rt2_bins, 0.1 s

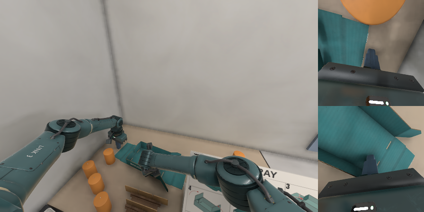R 495 144 866, 45 -6 -89, 53 -78 32, 0. L 577 436 863, 3 11 -99, 16 98 11, 0. Base. Head 16 27. Camera 114 25 1446, 86 25 -45, 28 -96 0

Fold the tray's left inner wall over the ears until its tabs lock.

0 129 128 128 128 128 128 255 127 126 129 122 130 121 255 128 128 128 128 128
